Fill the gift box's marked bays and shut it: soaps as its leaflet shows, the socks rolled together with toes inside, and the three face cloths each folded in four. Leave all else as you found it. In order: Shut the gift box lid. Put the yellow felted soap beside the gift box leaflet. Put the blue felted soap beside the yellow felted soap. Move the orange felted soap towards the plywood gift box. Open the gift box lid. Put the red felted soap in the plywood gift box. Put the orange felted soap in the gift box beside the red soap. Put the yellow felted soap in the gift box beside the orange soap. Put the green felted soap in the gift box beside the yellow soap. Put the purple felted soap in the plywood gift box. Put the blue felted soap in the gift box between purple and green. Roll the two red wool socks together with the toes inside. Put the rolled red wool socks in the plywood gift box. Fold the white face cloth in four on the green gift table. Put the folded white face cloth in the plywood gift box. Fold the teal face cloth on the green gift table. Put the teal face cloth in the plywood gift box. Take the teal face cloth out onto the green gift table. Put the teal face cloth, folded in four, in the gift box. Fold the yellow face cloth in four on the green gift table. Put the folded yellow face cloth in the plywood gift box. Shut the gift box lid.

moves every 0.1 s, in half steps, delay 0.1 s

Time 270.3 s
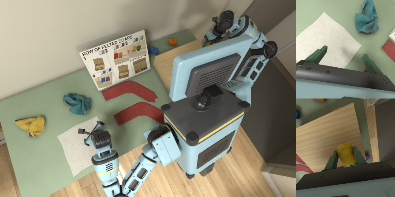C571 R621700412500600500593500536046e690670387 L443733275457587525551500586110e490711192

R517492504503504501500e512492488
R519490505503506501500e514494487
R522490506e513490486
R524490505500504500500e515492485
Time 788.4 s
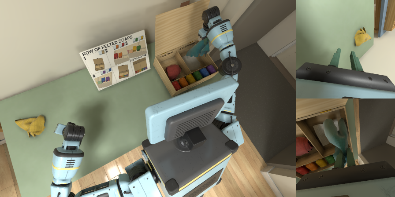C571 R622703420532594490585476546009e631667355 L407724274444582512421443523030e433691191

R445486456501486513500
R440486451501484513500e533480486
R438486450501484513500
R436488451502484514500
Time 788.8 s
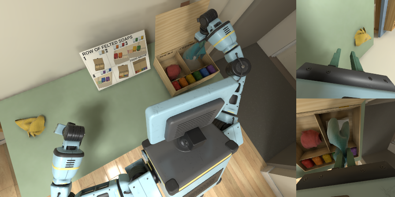C571 R611700411525597495581482555009e639663352 L407723274444582512421443523030e433691191

R435490454502484514500
R436492455502482514500
R434492456502482514500e502490495
R434494456501480513500e496488495
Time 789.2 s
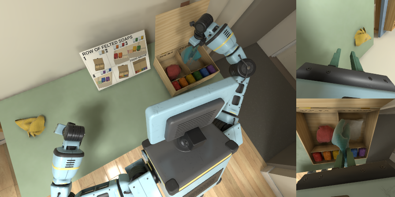C571 R598698402517599500576487564009e643661350 L407723274444582512421443523030e433691191

R432496457501474513500e493494499
R432498457501470513500e489494500
R432500457501470513500
R431498460503470512500
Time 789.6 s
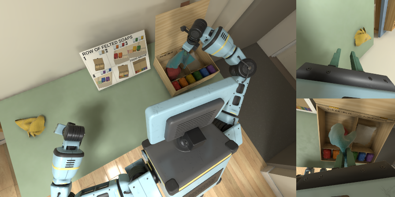C571 R581696392506600504562494578009e641659350 L407723274444582512421443523030e433691191

R431498460503468512500
R430498458500468511500
R430498458500468511500e473496503
R431500460501470513497e474492500
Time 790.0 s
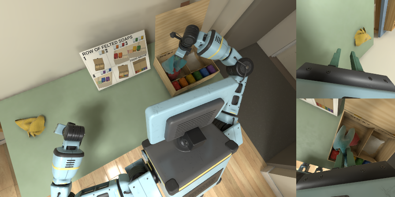C571 R565696382496600506542497591009e637659351 L407723274444582512421443523030e433691191

R431500460501470513497
R432502461500468511497
R431508466501468508497
R429514469501468508497
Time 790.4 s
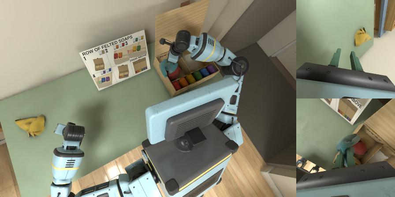C571 R550696374486599504519498598009e630659351 L407723274444582512421443523030e433691191

R429520469499468507497e451508503
R429526471499468507497
R429528476501468508497
R432532479501468508497
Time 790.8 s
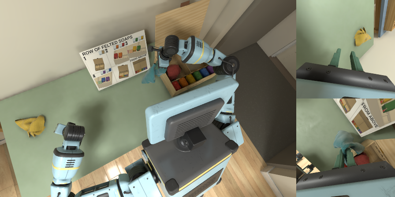C571 R536700368481598501497499600009e619661353 L407723274444582512421443523030e433691191

R435536480499468507497
R436540481498472505500e445524499
R439546484498474501500e443522494
R444552486497474499500
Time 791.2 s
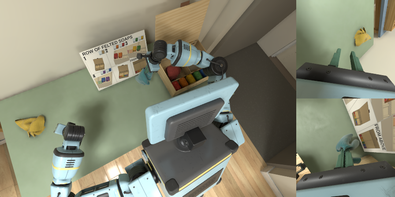C571 R519708363476597495471498596002e607667353 L407723274444582512421443523030e433691191

R448556489497476499500
R460546493500480500500
R474534496500486500500
R487518499
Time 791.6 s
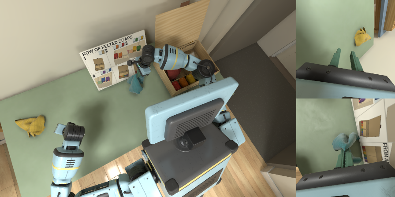C571 R507720361479597489454500589002e594674352 L407724274444582512421443523030e433691191

R496506500500498500500
hold
hold
hold
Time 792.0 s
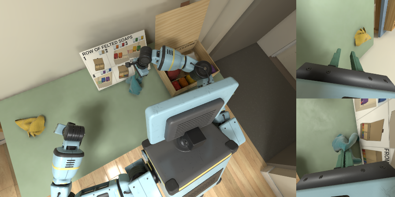C571 R506722361479597488451500587002e592676352 L407723274444582512421443523030e433691191

hold
R500500500
hold
hold
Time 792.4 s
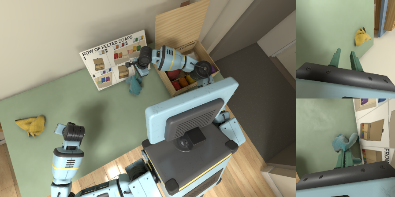C571 R506722361479597488451500587002e592676352 L407723274444582512421443523030e433691191

hold
hold
hold
R501492497500504500500 L514496503500508496500
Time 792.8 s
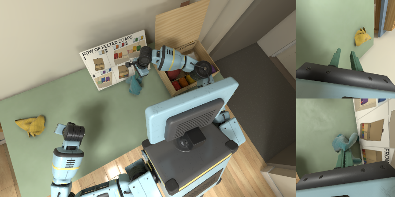C571 R506722361479597489451500587002e592676352 L407723274444582512421443523030e433691191

R502484495502508499500 L529494507501514493500
R501476491501510497500 L541490509502520490500
R500474489503512497500 L547488508503524488500
R500472489503514497500e498472490 L550488510505526485500
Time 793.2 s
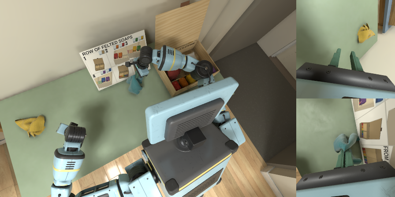C571 R506719360480597490456500590002e592674351 L413722275449584518421446530030e433691190

R502472488502514495500 L549490512505526485500
R502472488502514495500 L549490512503526486500
R501472487503516497500 L549490512503526486500
R501472487503516497500 L546492511503526486500
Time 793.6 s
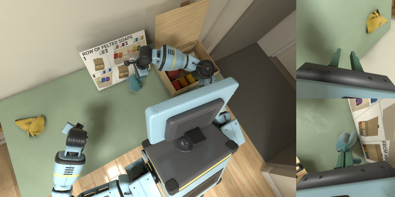C571 R506713357482598494465499594002e592668349 L423720277462588528423453543030e434691187

R501474487503514497500 L544494512503526488500
R501474487501516497500 L542496513504526490500
R501476487500516496500 L540496513508528492500
R500478485501516497500 L540494513509528496500
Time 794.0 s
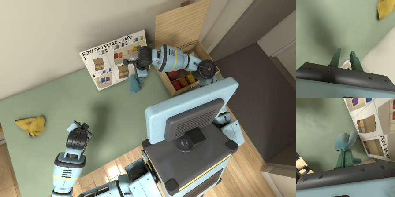C571 R506707354484599498478498597002e591664347 L434718280479590537430459558030e435691186

R500478485502516499500 L540494513510528498500
R500478485502516499500e502478488 L539496514508528499500
R500478485501516502500e504476490 L538496512508528499500
R500478485499516503500 L538494512511528500500
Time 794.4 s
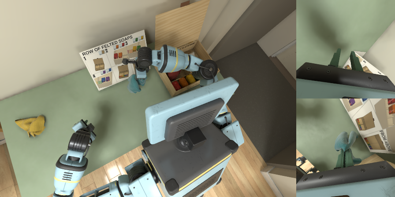C571 R506702351485599501490497599002e590660345 L443717283490588547443456569030e435692184

R500480485499516503500 L538494512511528500500
R497482484501516502500 L538496512510528498500
R497482484501516502500 L536496513510528498500
R499482483500516504500 L534496514510528498500
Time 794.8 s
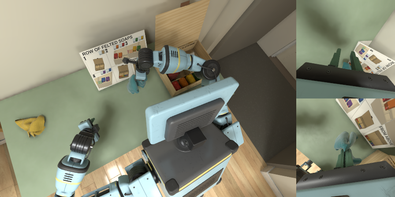C571 R506698348484599503500497600002e591656343 L451716285500584554456452576030e436692183

R499482481500516504500 L536498513510528498500
R499482483499516503500 L535498511508528499500
R499484481499516503500 L532496510508528499500
R499486481499516503500 L531498513510528498500
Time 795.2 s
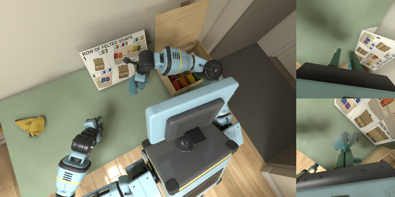C571 R506693343482598505514498599002e592653341 L459715288515580559474446580030e436692183

R499486481501516502500 L530498514510526498500
R498488486501514502500e497498497 L524498510508520499500
R498494490500508500500e499508503 L516498506504514500500
R500498496500504500500 L508500503502508499500
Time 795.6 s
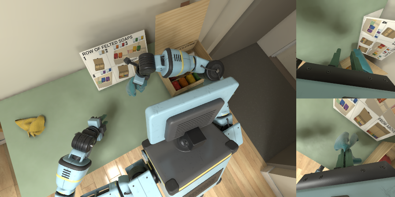C571 R505690339481598507526498597002e592651340 L466714290527575560489440579030e435692184

R500498500
hold
hold
hold
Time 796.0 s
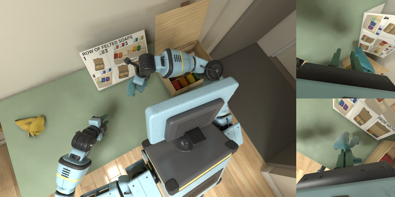C571 R505690339481598508528498596002e591651340 L467714291530574560491440579030e435692184

hold
hold
hold
hold
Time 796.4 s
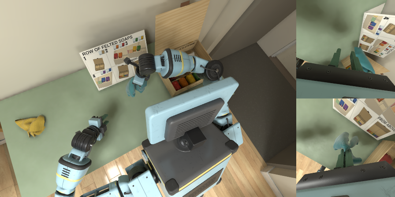C571 R505690339481598508527498596002e591651340 L467714291529574560491440579030e435692184

hold
hold
hold
hold
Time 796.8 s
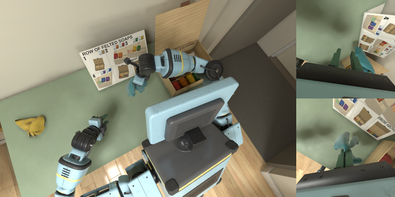C571 R505690339481598508527498596002e591651340 L467714291529574560491440579030e435692184

hold
hold
hold
hold
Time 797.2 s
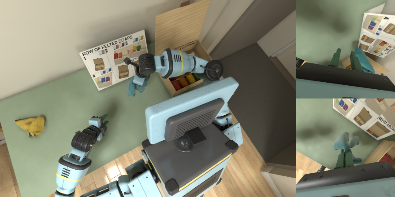C571 R505690339481598508527498596002e591651340 L467714291529574560491440579030e435692184

hold
hold
hold
hold
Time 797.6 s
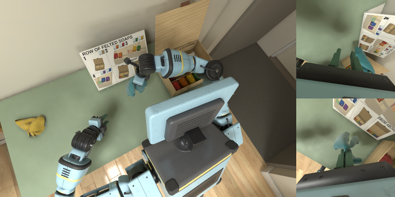C571 R505690339481598508527498596002e591651340 L467714291529574560491440579030e435692184

hold
hold
hold
R499500498500508500500 L505502507500498496500
R499498498500514500500 L509506516498498490500
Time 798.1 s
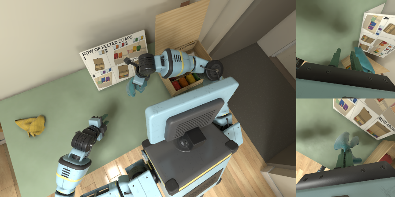C571 R505690339481598508527498596002e591651340 L467714291529574560491440579030e435692184

R498498496500520500500 L513508525496498484500
R500498496500526500500e494498496 L517508530496496480500
R500498496500526500500e494506500 L517508530498496479500
R500496496500526500500 L517508530498496479500
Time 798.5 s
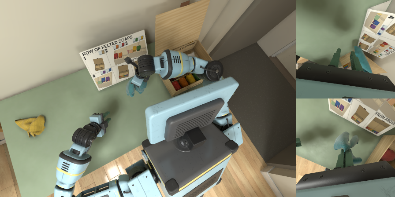C571 R505690338482598511542498591002e590650339 L470716295536572559483443580030e433692189

R498496496500528500500 L515508531496496480500
R498496496500528500500 L517508530495496478500
R500498496500526500500 L517508530497494477500
R500498496500526500500 L517508530498496479500
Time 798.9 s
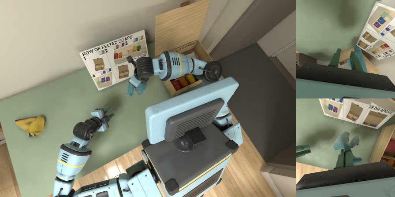C571 R505689337484598514559498580002e589650338 L473718302546568558471450582030e432692196

R500496496500526500500 L517508530498496479500
R500496496500526500500 L515508531496496480500
R500496494500526500500 L515508531496496480500
R500498494500528500500e488506497 L517508530498496479500
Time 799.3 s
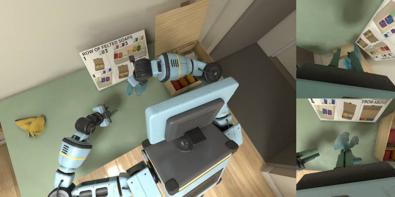C571 R505688336487598517574498567002e587648336 L477720309554561558461458582030e430693202

R500498496500528500500 L515508531498496479500
R500498496500526500500 L515506531496496480500
R500496496500526500500 L515506531496494480500
R500496496500526500500 L517506530498494479500
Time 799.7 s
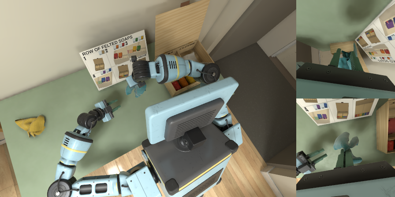C571 R505688335491598519587498550002e585649334 L481721316561554558452467582030e429694209

R500496496500526500500 L515508531497496477500e498506527
R500498494500528500500 L515508531497496477500
R500498494500528500500 L515506531496496480500
R500498496502526499500 L515506531496496480500
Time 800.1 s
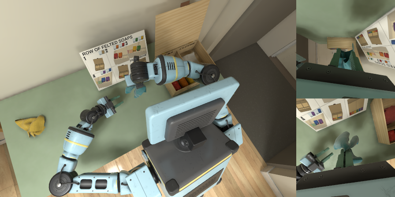C571 R505687334495598520595499531002e583647332 L484723322568545559445478580030e429696215

R500496496502526499500 L515506531498496479500
R500496494500526500500 L515508531498496479500
R500496494500526500500 L515506531496496480500
R500496496500526500500 L514506529496496480500
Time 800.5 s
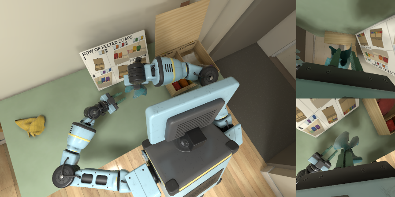C571 R505686332499598521599498511002e581646329 L488724329572536560440490579030e430701222

R500498496500520500500 L510504524497496484500
R500500496500514500500 L507504517500498489500
L503502507500498494500
hold
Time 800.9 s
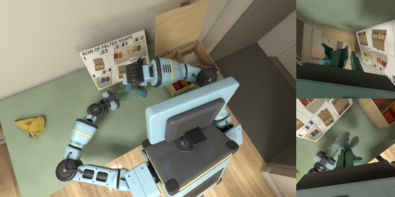C571 R505686331503598521600498496002e579646328 L490726334575528560437499578030e430705226

hold
hold
hold
hold
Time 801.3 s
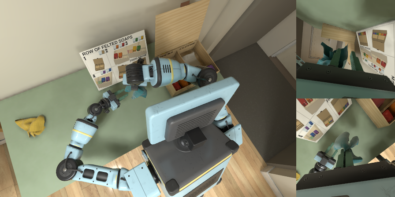C571 R505686331503598521600498495002e579646328 L491726334574527561437500577030e430705226

hold
hold
hold
hold
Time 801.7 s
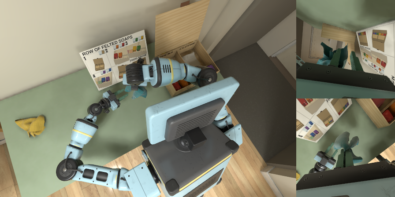C571 R505686331503598521600498495002e579646328 L491726334574528561437500577030e430705226

hold
hold
hold
hold
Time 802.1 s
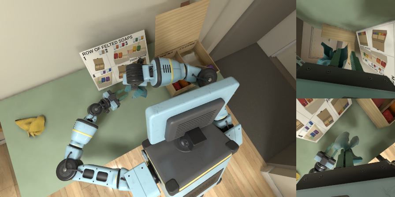C571 R505686331503598521600498495002e579646328 L491726334574528561437500577030e430705226

hold
L504504509
L507508517
L512512523
L513512527
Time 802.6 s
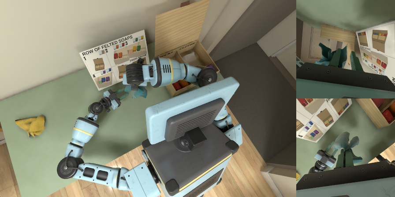C571 R505686331503598521600498495002e579646328 L491726336574527561437500577030e431706228

L519512525
L521512524
L523512523
L525510522
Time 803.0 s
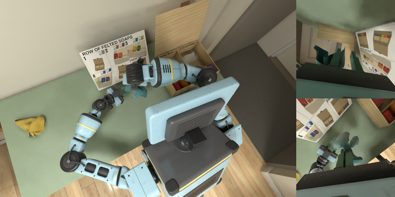C571 R505686331503598521600498495002e579646328 L495729342574527561437500577030e432707235

L526510521e505496528
Re501496493 L526508520
R500498500 L521506515
L515502509
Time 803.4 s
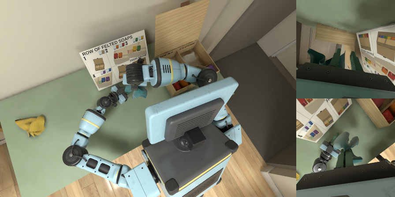C571 R505686331503598521600498495002e579646327 L502731347575527561437500577030e434707241

L506502504
L501500502
hold
hold
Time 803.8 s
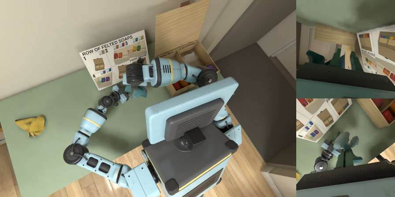C571 R505686331503598521600498495002e579645327 L503732348574528561437500577030e434707243

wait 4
L500500500500500500495
hold
L500500500500500500495
L500500500500500500495
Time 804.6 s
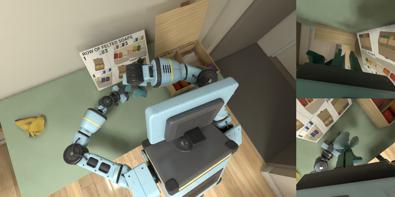C571 R505686331503598521600498495002e579645327 L503732348574528561437500577025e434707243

hold
L500500500500500500495
hold
L500500500500500500495
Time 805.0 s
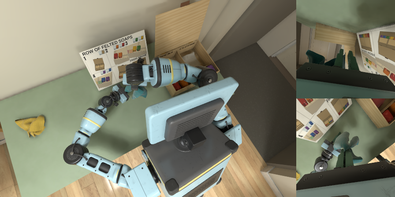C571 R505686331503598521600498495002e579645327 L503732348574528561437500577015e434707243

hold
L500500500500500500497
hold
L500500500500500500497
